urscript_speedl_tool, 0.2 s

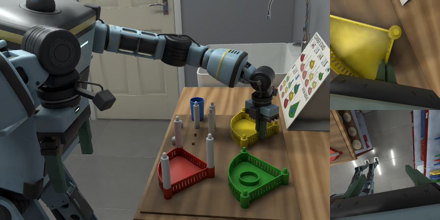R -185 349 570, 0 100 0, -18 0 -98, 110. L 289 646 1179, 0 100 0, 58 0 -82, 3. Base. Camera 676, -3 41 91, 100 7 0

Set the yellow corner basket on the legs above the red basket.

speedl(in_tool([0.000, 0.000, 0.000, 0.00, 0.00, 0.00]), a=5) # right
rq_move(0) # right
speedl(in_tool([0.000, 0.000, 0.000, 0.00, 0.00, 0.00]), a=5) # left
rq_move(255) # left
set_base([0.000, 0.000, 0.00])
